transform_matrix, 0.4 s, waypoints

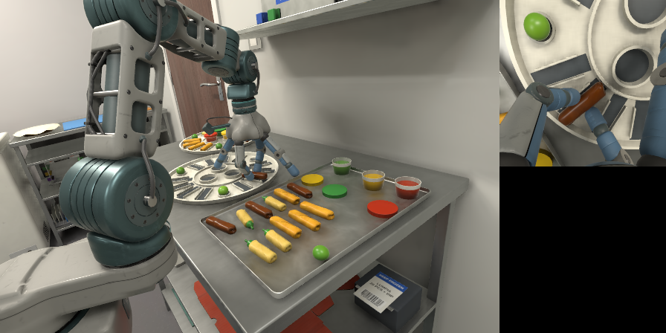R 550 116 32, 0 0 -100, 90 43 0, 16, tips 0 -18 158, 117 0 145, 0 18 158, -117 0 144. Base. Camera 187 -472 320, 48 80 -37, 82 -56 -14
matrix: -0.428 0.904 -0.002 0.550 0.904 0.428 0.002 0.116 0.002 -0.001 -1.000 0.032; gripper: 0.016; thumb: 0.000 -0.018 0.158; index: 0.117 0.000 0.145; middle: 0.000 0.018 0.158; ring: -0.117 0.000 0.144
base: 0.000 0.000 0.000

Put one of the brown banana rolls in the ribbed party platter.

matrix: -0.428 0.904 -0.001 0.550 0.904 0.428 0.002 0.116 0.002 0.000 -1.000 0.029; gripper: 0.013; thumb: 0.000 -0.016 0.157; index: 0.117 0.000 0.144; middle: 0.000 0.016 0.157
